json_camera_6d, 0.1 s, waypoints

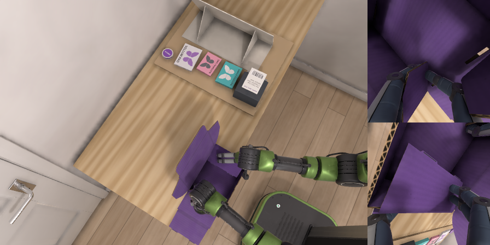R 194 149 1309, -44 10 89, -90 -1 -44, 80, tips 0 -49 146, 12 48 147, -12 49 146. L 64 295 1306, -4 -10 99, 8 99 11, 0, tips 0 1 140, 12 -12 147, -12 -12 147. Base. Camera 2144, 0 -33 -94
{"right": {"position": [0.194, 0.149, 1.309], "rotation": [0.037, 0.995, -0.092, -0.898, -0.007, -0.441], "gripper": 0.080, "thumb": [0.000, -0.049, 0.146], "index": [0.012, 0.048, 0.147], "middle": [-0.012, 0.049, 0.146]}, "left": {"position": [0.064, 0.295, 1.306], "rotation": [0.996, -0.088, 0.031, 0.084, 0.991, 0.108], "gripper": 0.000, "thumb": [0.000, 0.001, 0.140], "index": [0.012, -0.012, 0.147], "middle": [-0.012, -0.012, 0.147]}, "base": [0.000, 0.000, 0.000]}

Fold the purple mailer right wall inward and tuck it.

{"right": {"position": [0.195, 0.152, 1.317], "rotation": [0.097, 0.994, -0.058, -0.902, 0.063, -0.426], "gripper": 0.077, "thumb": [0.000, -0.046, 0.146], "index": [0.012, 0.049, 0.147], "middle": [-0.012, 0.050, 0.147]}, "left": {"position": [0.066, 0.301, 1.326], "rotation": [0.996, -0.089, 0.029, 0.086, 0.992, 0.095], "gripper": 0.000, "thumb": [0.000, -0.005, 0.139], "index": [0.012, 0.003, 0.143], "middle": [-0.012, 0.000, 0.142]}, "base": [-0.001, 0.000, 0.000]}
